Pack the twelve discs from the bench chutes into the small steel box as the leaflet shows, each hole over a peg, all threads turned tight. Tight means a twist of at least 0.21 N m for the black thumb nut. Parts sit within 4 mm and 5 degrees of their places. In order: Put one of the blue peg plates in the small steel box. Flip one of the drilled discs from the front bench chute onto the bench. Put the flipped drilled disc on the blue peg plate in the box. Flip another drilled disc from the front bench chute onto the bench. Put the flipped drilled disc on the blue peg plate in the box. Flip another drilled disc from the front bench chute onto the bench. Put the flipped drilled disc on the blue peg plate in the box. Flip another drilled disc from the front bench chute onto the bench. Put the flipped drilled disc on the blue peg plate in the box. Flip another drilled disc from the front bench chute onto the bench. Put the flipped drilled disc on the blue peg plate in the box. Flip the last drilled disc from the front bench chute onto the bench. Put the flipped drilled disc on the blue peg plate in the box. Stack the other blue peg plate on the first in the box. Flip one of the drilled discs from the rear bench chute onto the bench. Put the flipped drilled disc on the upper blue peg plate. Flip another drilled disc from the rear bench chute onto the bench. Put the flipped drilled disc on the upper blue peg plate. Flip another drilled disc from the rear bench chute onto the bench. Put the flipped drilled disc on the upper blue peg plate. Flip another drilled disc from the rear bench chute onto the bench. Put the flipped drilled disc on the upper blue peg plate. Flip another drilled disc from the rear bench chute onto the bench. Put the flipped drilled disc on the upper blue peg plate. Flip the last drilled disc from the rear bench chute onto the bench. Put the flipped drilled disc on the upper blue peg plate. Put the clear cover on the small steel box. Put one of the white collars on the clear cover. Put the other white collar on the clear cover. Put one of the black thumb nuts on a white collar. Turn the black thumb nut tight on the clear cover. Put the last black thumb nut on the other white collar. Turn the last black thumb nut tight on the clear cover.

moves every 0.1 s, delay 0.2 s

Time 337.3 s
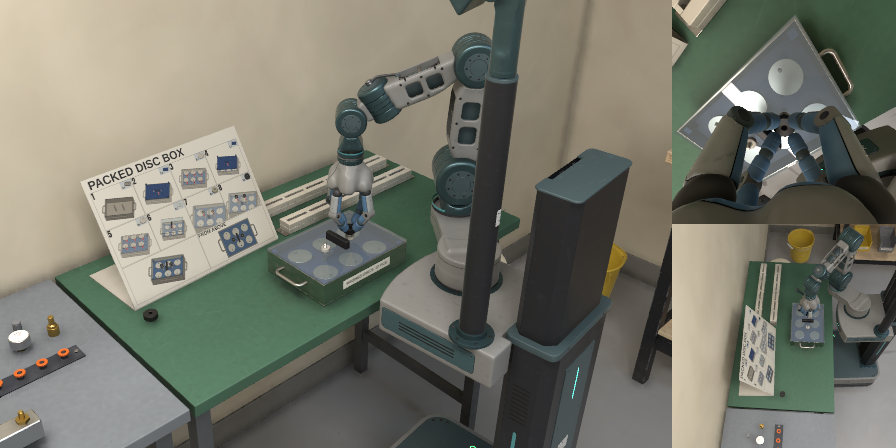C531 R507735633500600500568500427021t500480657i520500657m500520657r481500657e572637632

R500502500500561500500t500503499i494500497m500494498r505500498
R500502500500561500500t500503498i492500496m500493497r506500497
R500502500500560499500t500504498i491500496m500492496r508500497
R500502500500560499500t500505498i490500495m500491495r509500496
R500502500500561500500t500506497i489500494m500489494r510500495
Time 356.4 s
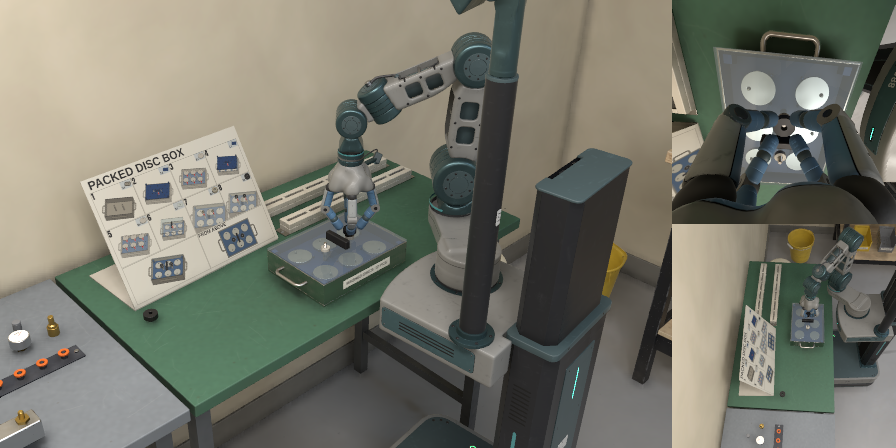C531 R508736633500600499527499404029t500476657i524500657m500524657r476500658e571637632

R500500500500442501500
R500500500500445500500
R500500500500465500500
R500500500500487500500
hold
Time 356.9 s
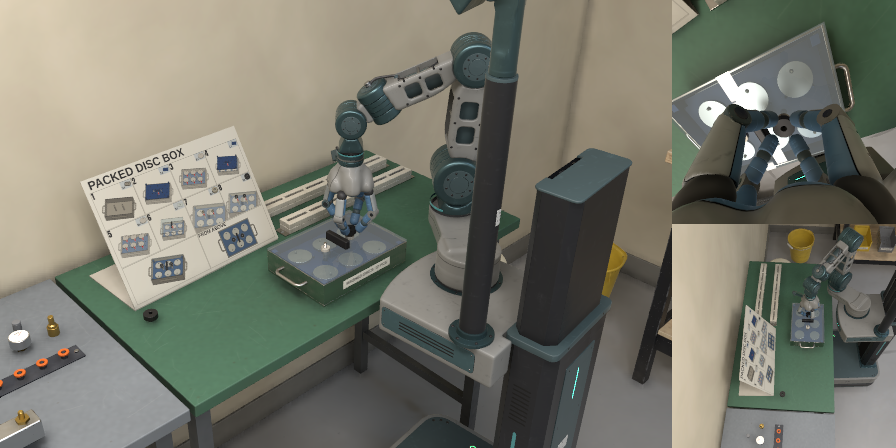C531 R508736633501600500596499472029t500476657i524500657m500524657r476500658e571637632

hold
R500500500500502500500t500505500i495500500m500495500r505500500
R500500500500503500500
R500500500500506500500t500505500i495500500m500495500r506500500
R500500500500512500500t500501499i498500499m500498499r502500499
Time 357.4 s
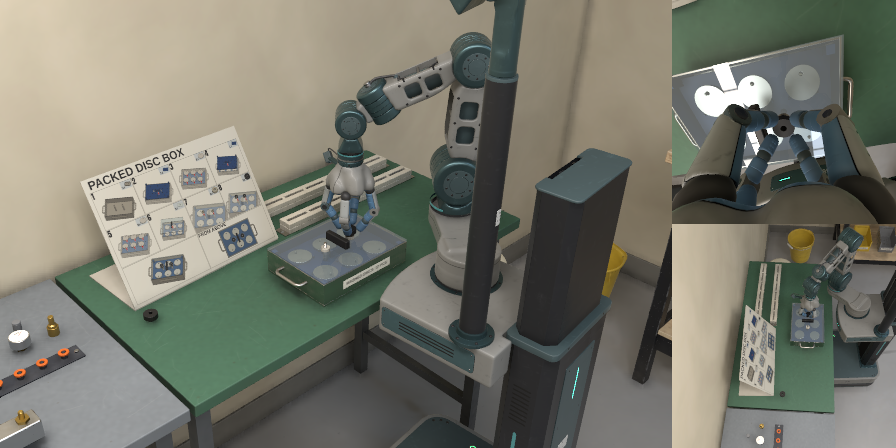C531 R508736633501600500597499476027t500477657i523500658m500523658r477500658e571637632

R500500500500530500500t500505497i493500496m500493496r508500496
R500501500500549500500i492500496m500492496r509500495
R500501500500559500500
R500502500500561499500t500503499i495500498m500495498
R500502500500561499500i495500498m500495498r505500498
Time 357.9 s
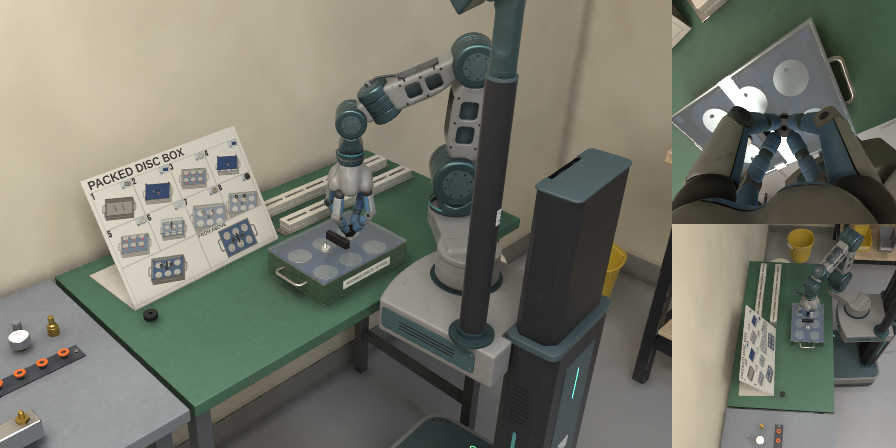C531 R508736633500600499571500429014t500483656i516500655m500516655r484500655e571637632

R500502500500561499500t500503499i494500497m500493497r507500497
R500502500500561500500t500504498i492500496m500492496r508500496
R500502500500561499500i491500496m500491496r509500496
R500502500500561499500t500505498i490500495m500490495r510500495e497499503
R500502500500561499500m500489495r511500495
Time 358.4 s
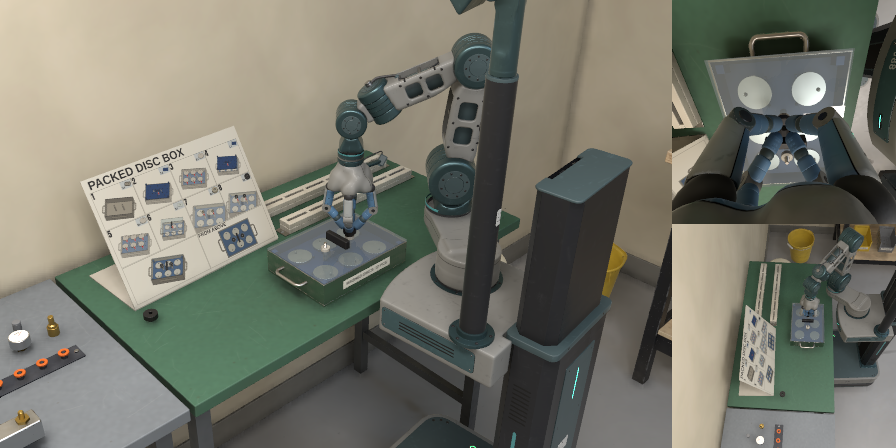C531 R508736633500600499478499402013t500484655i516500655m500516655r484500655e572637631

R500502500500561500500
R500502500500561499500
R500502500500561500500
R500502500500560500500
R500503500500561499500
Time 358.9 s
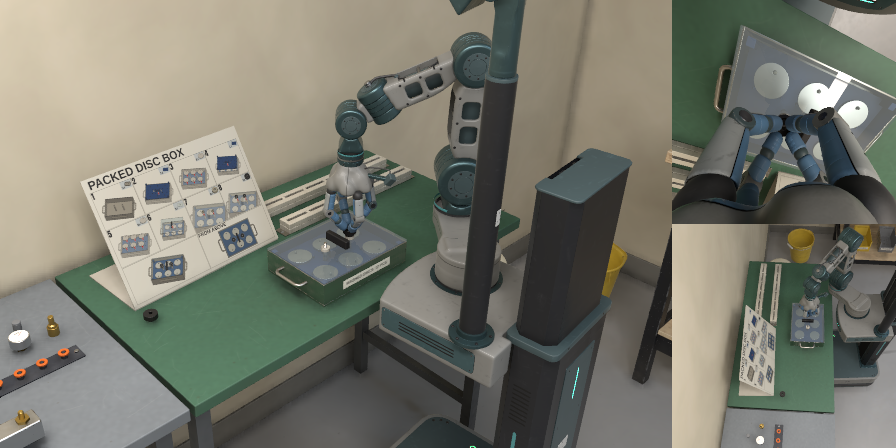C531 R508736633500600500403500477013t500484656i516500655m500516656r484500655e571637632

R500503500499561499500
R500503500500561500500
R500503500500561500500
R500503500500561500500
R500503500500561500500
